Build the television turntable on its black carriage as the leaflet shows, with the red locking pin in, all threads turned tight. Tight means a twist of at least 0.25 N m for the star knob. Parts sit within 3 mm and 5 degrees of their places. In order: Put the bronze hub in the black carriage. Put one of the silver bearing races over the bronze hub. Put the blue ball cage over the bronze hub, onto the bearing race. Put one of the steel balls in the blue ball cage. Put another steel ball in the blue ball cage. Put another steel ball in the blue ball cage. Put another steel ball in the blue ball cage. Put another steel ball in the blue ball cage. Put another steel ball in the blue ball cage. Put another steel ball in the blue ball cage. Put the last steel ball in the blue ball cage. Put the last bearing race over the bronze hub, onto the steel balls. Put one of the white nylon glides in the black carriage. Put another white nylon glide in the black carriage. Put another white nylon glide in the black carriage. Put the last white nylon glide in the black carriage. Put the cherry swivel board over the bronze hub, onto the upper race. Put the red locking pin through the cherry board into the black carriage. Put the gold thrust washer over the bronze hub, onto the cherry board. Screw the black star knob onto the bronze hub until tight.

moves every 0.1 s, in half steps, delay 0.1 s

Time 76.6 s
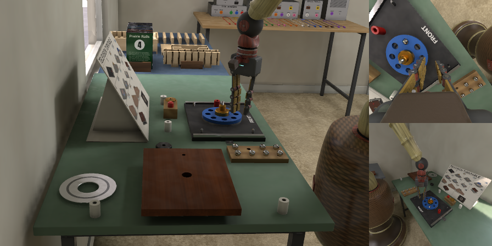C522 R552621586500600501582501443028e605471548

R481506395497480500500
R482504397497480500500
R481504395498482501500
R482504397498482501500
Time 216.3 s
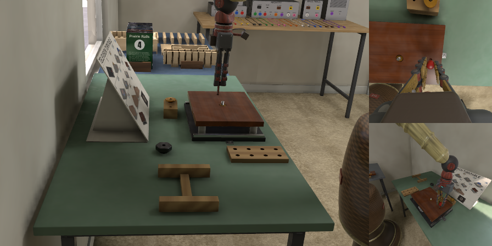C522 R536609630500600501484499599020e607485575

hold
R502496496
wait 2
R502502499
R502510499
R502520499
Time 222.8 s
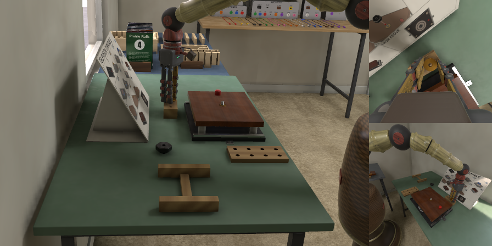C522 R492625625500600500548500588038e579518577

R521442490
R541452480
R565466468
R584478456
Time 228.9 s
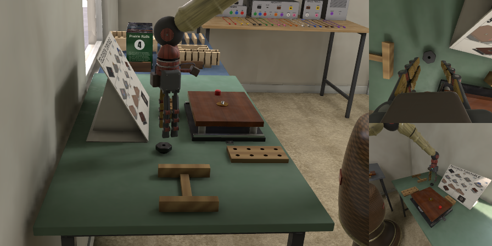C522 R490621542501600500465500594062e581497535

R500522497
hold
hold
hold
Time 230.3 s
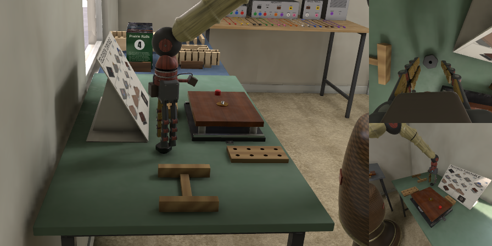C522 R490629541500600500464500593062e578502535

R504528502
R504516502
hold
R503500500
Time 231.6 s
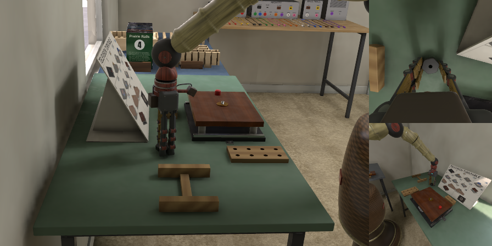C522 R490635541500600500464500593045e576506535

hold
hold
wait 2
R503472503
R504446505
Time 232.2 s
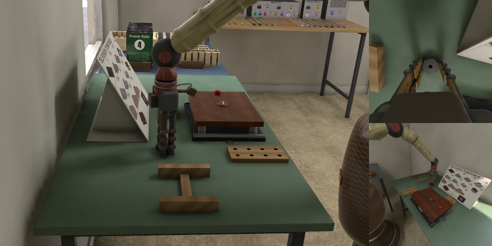C522 R490635541500600500464500593044e576506535

R512418514
R520414523
R519432526500492500500
R518458524500484500500
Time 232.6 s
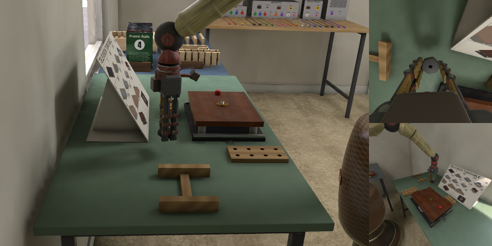C522 R492622544500600500464500593044e581497536

R520476523500474500500
R521478524500466500500
R525480529502462499500
R526480533502462499500
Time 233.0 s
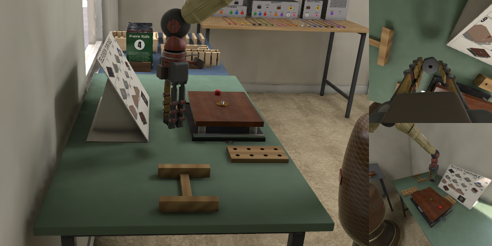C522 R495616549500600500448500586044e586492538

R530486535500462500500
R530488538500462500500
R533490541500462500500
R533492541502462499500
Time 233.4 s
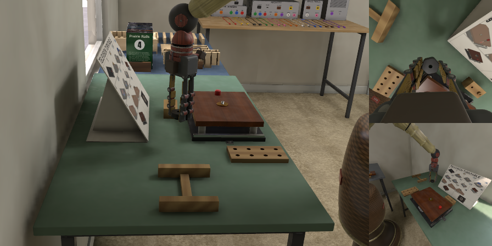C522 R501613556500600500427500568044e590489541

R535494541502462499500
R535494541500462500500
R534492542501462502500
R534492542501462502500
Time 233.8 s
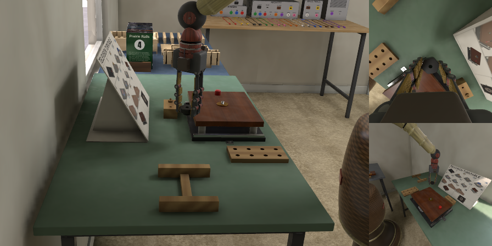C522 R507612564500600500411500545044e594486545

R534494542502462499500
R534494542502462499500
R534494542500462500500
R535492541500464500500
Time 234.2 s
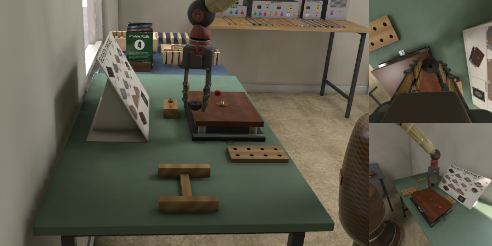C522 R514612573500600500402500519044e598483549

R535494541502464499500
R534494542502462499500
R533494541500462500500
R534494542500462500500
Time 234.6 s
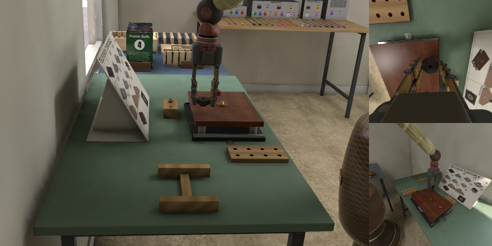C522 R521611581500600500400500491044e602481552

R534492542501462502500
R535492541503462500500
R534492539502462499500
R534494539502462499500
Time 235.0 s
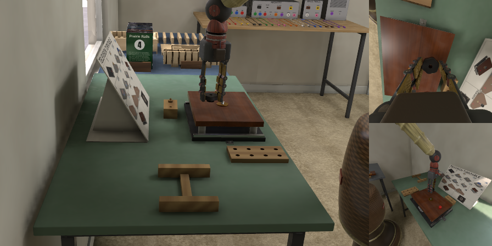C522 R528610590499600500407499464044e606479556

R533496541500462500500
R534496539500462500500
R531494536502466499500
R527496532502470499500
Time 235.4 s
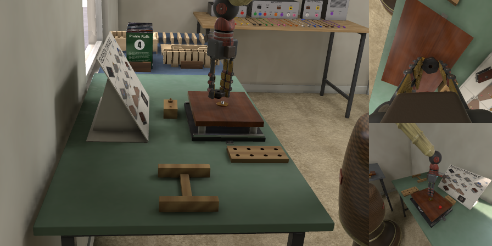C522 R534610598499600500420499440044e609478559

R520506523500478500500
R512516511500488500500
R507512505
R501502502
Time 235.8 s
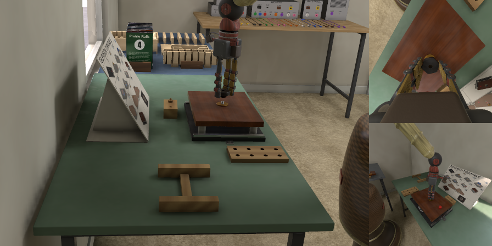C522 R538612603499600500431499428044e611479562

hold
hold
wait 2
R500496497
R502496496
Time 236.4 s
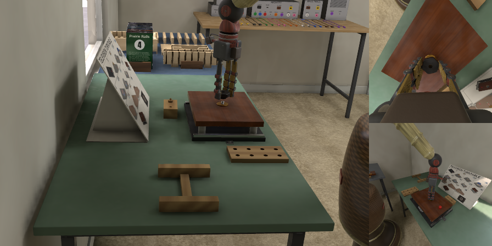C522 R538612604500600500431500427044e610479562

hold
hold
hold
R503506497
R503512497
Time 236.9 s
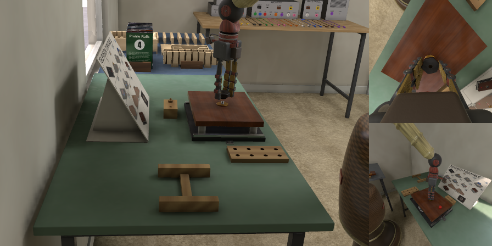C522 R538612603499600500431500427044e610479562

R504510499
hold
hold
R503496497
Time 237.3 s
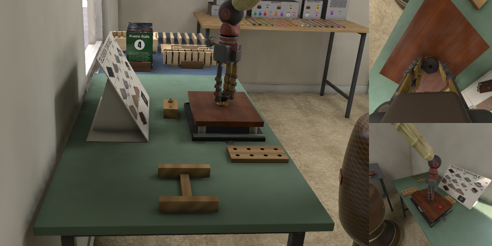C522 R538615603499600500431500427044e610480562

hold
hold
R502504499
R502508499
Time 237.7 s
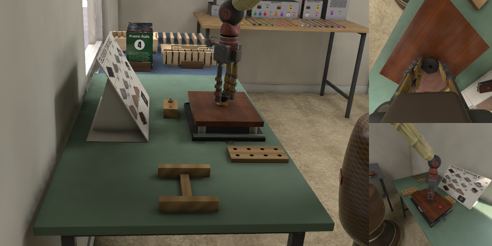C522 R539615603499600500431500427044e610480562

R500506497
hold
R502504499
hold
R502502499
R502494499
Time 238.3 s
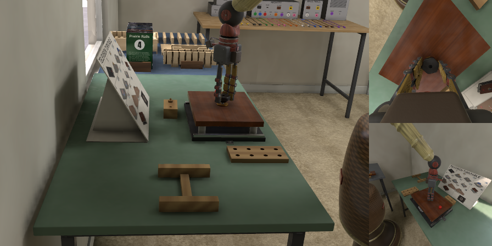C522 R538615603500600500431500427044e609480562

R502486499
hold
R504490499
hold
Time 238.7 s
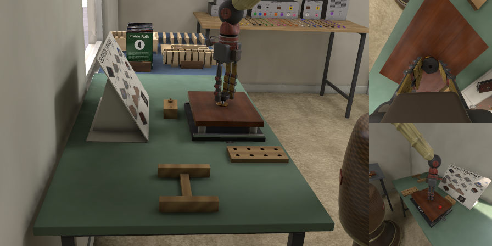C522 R538614603499600500431500427044e610479562

hold
hold
R503500500500500497500
hold
hold
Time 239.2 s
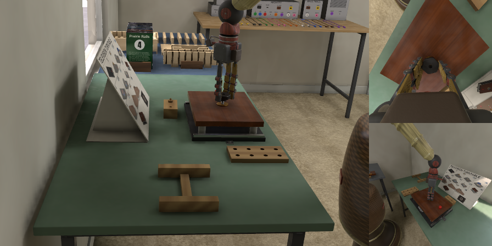C522 R539614603501600500431501427044e610480562

hold
hold
R500502500
R499510498
R499508498
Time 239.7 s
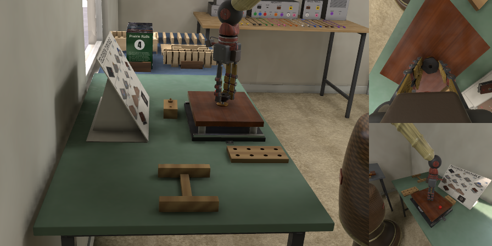C522 R538615603501600500431501427044e609480562

hold
R502502499
hold
R502500499
R502494499
R503486500
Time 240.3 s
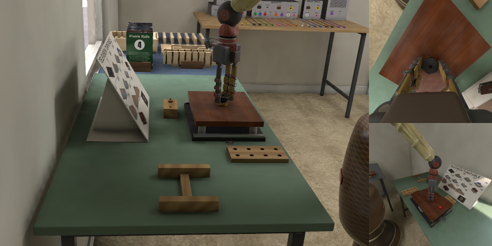C522 R538615603501600500431501428044e608481562

hold
R504490499
hold
hold
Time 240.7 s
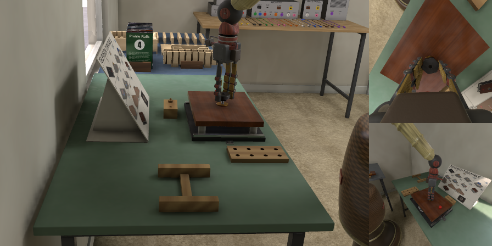C522 R538614603501600500431501427044e609480562

R502498499
R502500499
hold
hold
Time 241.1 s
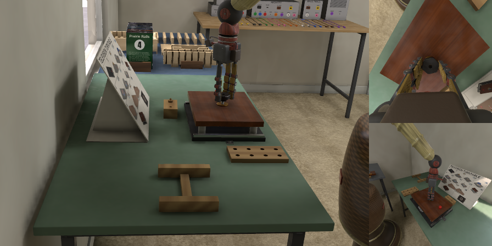C522 R538614603501600500431501427044e609480562

hold
R502504499
R502510499
R503510500
hold
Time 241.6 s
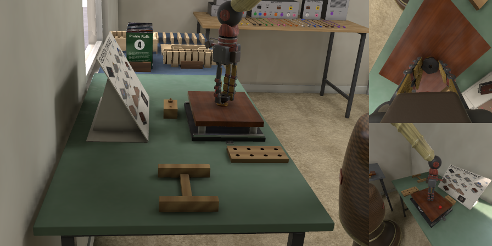C522 R538616603501600500431501428044e609480562

hold
R502496499
R502488499
R502486499
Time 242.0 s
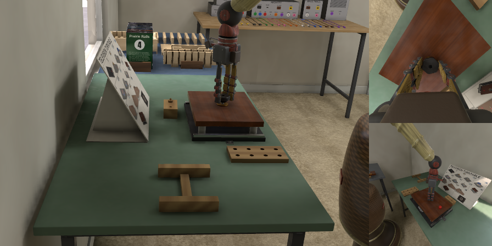C522 R538615603501600500431501428044e609481562

hold
hold
hold
R503500503
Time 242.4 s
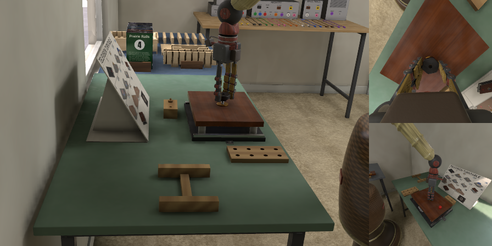C522 R538614603501600500431501427044e609480562

R504502505
hold
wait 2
R502500499
R502502499
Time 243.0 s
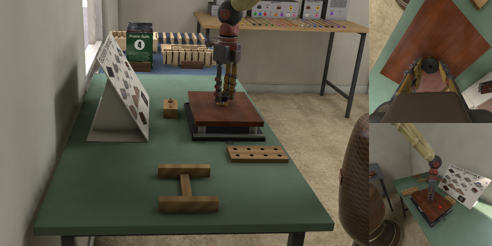C522 R539615603501600500431501428044e609480562

R502504499
R502504499
R502502499
hold
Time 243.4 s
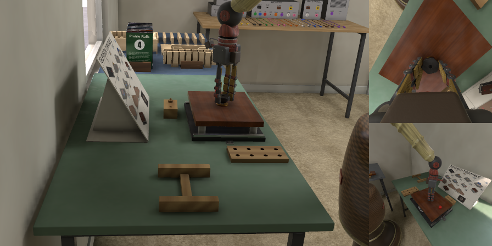C522 R538616603501600500431501427044e608481563

hold
R502500499500546500500
R502500499500592500500
R502500499500614500500
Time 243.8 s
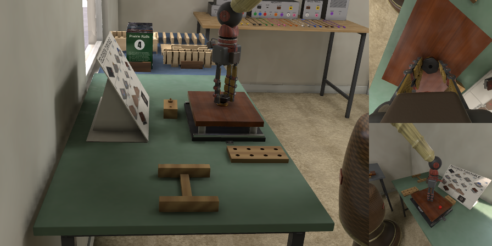C522 R538616603501600500417501444044e608481563

R502500499500616500500
R502500499501616502500
R502500499501616502500
R500498500500618500500
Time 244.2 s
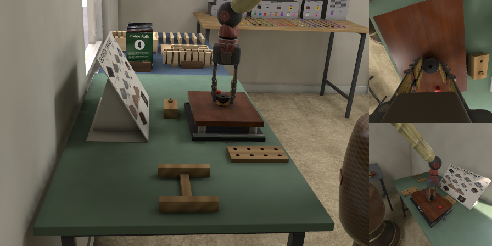C522 R538616603501600500403501523044e608481563

R500498500498618501500
R500498500501616502500
R500498500501616502500
R500498500501616502500
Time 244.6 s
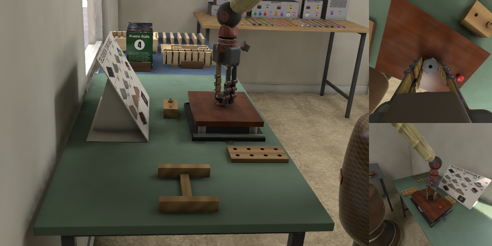C522 R538616603501600500452500588044e608481563

R500498500501616502500
R501498502501616502500
R501498502501616502500
R501498502501616502500
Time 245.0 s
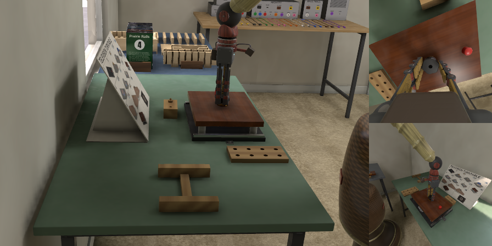C522 R538616603502600499533500594044e608481563

R501498502501616502500
R501498502503616500500
R501498502503616500500
R501498502503616500500
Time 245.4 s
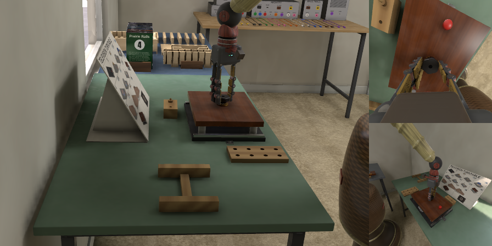C522 R538616603501600499592499539044e608482563

R501498502503616500500
R503498500503614500500
R503498500503614500500
R503498500500616500500
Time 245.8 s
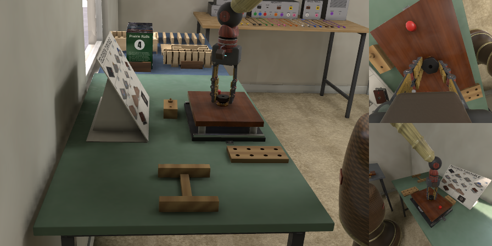C522 R538617603501600500591499458044e608481563

R503498500500616500500
R503498500500616500500
R503498500500616500500
R503498500500616500500
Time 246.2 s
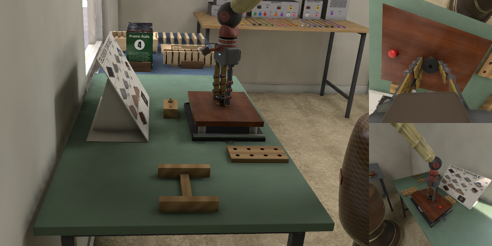C522 R538617603501600500529500404044e608481563

R503498500500608500500
R503498500500570500500
hold
hold
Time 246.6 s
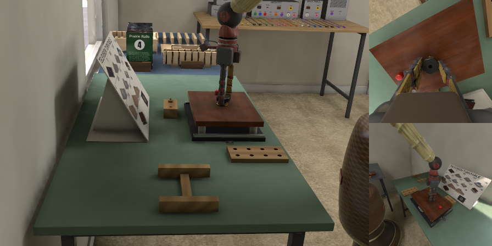C522 R538617603501600500468500405044e608481563

hold
R503498500500500500510
hold
hold
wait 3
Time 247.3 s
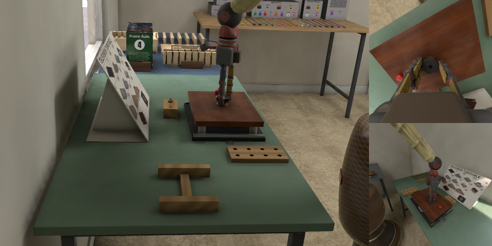C522 R539617603501600500468500405048e608481563

hold
hold
R502496499500474500500
R502496499500430500500
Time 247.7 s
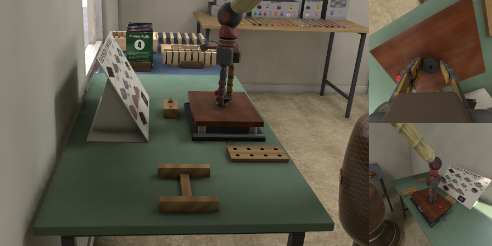C522 R539617603501600500470500405054e608481563

R502496499500398500500
R502496499500386500500
R500496500500384500500
R500498500500384500500
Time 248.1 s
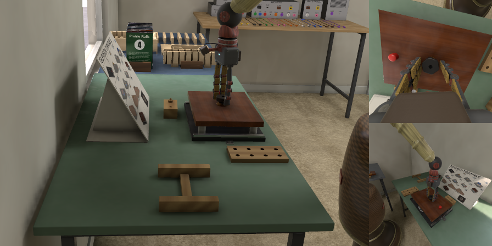C522 R538617603501600500540499409054e608481563

R503498500500384500500
R503498500500384500500
R503496500500386500500
R502496499500386500500
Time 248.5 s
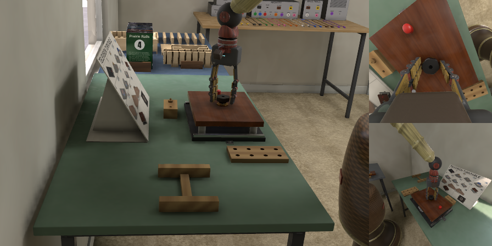C522 R538617604501600500595499469054e608482563

R502496499500384500500
R502496499500384500500
R502496499500384500500
R502496499500384500500
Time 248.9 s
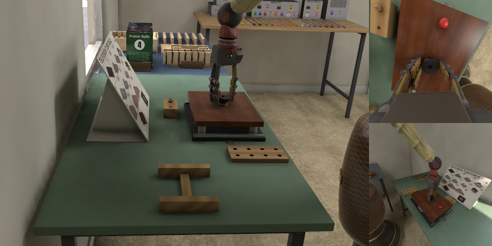C522 R538617603500600500587499550054e609481563

R502498499499384498500
R502498499499384498500
R500498500500386500500
R500496500501386502500
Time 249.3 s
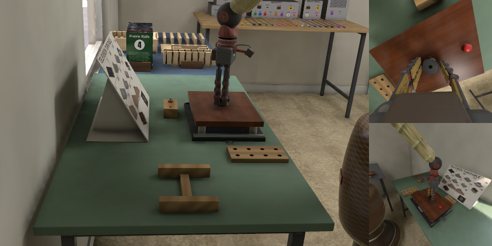C522 R538617603501600500521500598054e608482563

R502496499500384500500
R503496497500384500500
R502496499500384500500
R503496500500384500500
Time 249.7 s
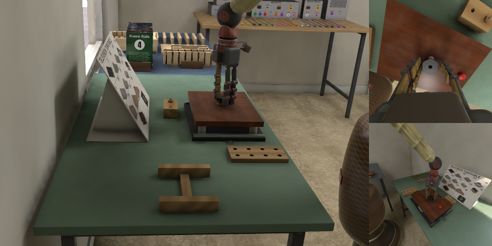C522 R538617603501600500442501581054e608482563

R503496500500384500500
R502498499500386500500
R502498499500386500500
R503498497500384500500
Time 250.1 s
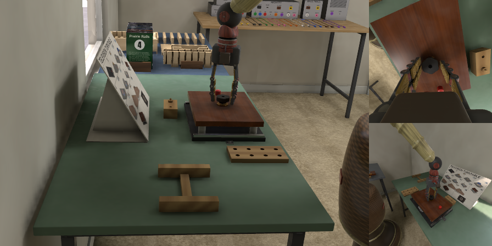C522 R538617603501600500401501511054e608482563

R504496499500384500500
R503496500500384500500
R502496499500410500500
R502496499500454500500
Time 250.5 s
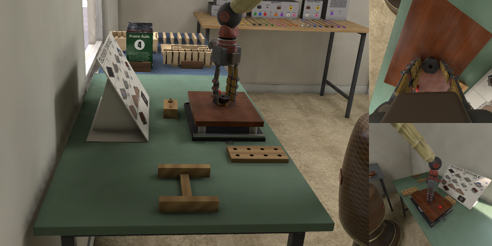C522 R538617603501600500424501434054e608482563

hold
hold
R503498500500500500483
hold
Re488496505
